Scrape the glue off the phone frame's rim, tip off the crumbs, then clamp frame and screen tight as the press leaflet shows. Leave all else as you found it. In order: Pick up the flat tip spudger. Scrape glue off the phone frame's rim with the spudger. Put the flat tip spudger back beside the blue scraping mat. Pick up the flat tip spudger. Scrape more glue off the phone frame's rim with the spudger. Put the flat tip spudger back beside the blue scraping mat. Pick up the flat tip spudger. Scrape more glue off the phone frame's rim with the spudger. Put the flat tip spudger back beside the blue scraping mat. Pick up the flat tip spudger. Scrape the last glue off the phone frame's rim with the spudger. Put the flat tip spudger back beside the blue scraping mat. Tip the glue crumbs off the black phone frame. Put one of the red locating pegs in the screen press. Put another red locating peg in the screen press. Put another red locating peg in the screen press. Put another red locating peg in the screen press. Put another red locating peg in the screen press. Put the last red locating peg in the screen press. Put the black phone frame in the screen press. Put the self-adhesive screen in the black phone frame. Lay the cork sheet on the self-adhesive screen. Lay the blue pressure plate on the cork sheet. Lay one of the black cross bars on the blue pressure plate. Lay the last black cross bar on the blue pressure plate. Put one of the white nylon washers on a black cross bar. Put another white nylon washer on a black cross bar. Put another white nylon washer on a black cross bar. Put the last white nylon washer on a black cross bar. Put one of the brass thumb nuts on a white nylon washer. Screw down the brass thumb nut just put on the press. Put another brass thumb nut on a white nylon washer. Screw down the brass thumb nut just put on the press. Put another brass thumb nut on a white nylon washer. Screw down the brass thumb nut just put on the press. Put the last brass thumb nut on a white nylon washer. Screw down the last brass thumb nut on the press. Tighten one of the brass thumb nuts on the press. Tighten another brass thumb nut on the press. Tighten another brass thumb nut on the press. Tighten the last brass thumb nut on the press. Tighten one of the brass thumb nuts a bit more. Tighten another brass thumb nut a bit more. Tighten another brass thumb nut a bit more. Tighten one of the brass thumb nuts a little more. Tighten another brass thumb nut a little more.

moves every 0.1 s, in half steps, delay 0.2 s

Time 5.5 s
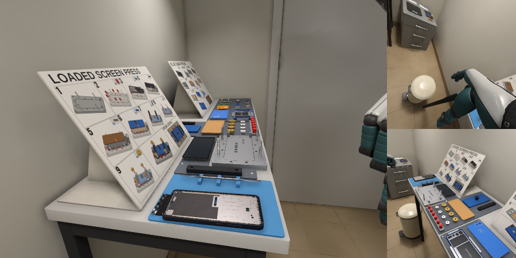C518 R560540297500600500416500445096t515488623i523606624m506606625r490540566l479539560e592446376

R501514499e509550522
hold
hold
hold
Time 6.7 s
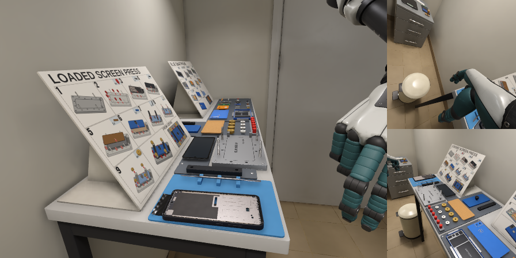C518 R552543303493600505416497446081t515498625i523592626m506596625r490540566l479539560e595460384

R433474569521504514500t500513500i500489500m500488500
R436476575521504511500t500511500i500488500m500488500
R441482581522500507500t500510500i500488500m500488500
R447490584524498500500t500509500i500487500m500488500
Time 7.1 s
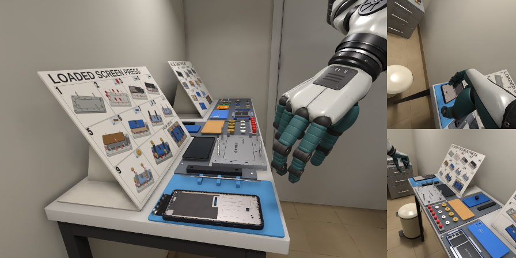C518 R536537317482597517415494447053t515512624i524579626m506581625r490540566l479539560e600469391

R455500584524492491500t500510500i500488500m500488500
R464512579522486485500t500510500i500494500m500492500e512612495
R479526557518478481500t500510500i500496500m500494500e510574493
R488530538512472481500t500503499i499496499m500497499l500500499e498554486
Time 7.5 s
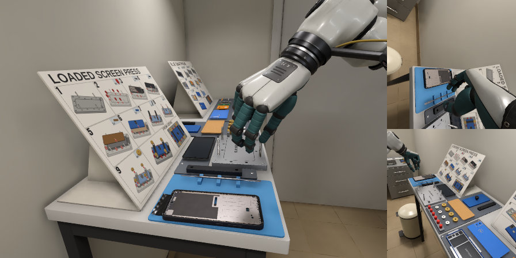C518 R524535335482593533416503446026t515524624i524563626m506566626r490540566l479539560e605484395

R496528520508470482500t501511496i499492497m500492497r500500497l500500498e495566477
R500528500502468482500t500504499i500498499m500498499r500500499l500500499e494578467
R503526489501466483500t501510498i500497499m500496499r500500498l500500498
R505524479498466486500t501513496i499495499m500495498r500500497l501500497
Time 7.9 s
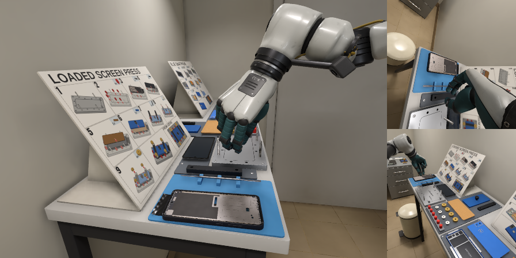C518 R521541344489592538429519433009t515534623i523557625m506559624r490540566l479539559e605500392

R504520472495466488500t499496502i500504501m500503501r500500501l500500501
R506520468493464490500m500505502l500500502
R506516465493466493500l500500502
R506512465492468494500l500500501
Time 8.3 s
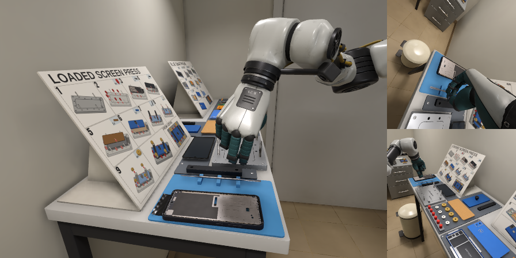C518 R521547340491594534450525417000t516543621i523554624m506554623r490540563l479539557e603512384

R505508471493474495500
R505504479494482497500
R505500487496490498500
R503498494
